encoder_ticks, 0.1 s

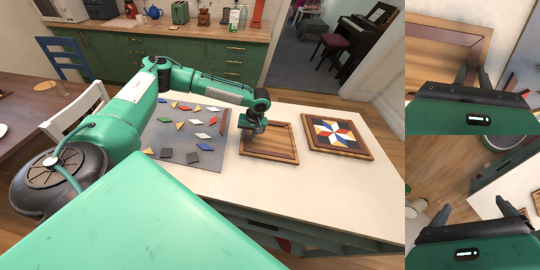R joints -6 119 13 111 119 -85 25, 458 -460 308, 0 0 -100, 0 100 0, 110. L joints 86 36 -100 96 85 -78 86, 599 157 33, 0 0 -100, -41 91 0, 29. Torso joints 638. Base. Head 38 49. Camera 116 46 576, 51 40 -76, 61 -79 0
1978,3403,2193,3312,3402,1086,2328,110,3027,2452,909,3143,3018,1162,3021,29,638,0,0,2048,2475,2609

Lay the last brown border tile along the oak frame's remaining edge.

1978,3403,2192,3312,3402,1086,2328,110,3032,2453,912,3147,3022,1157,3023,30,638,0,0,2048,2474,2609
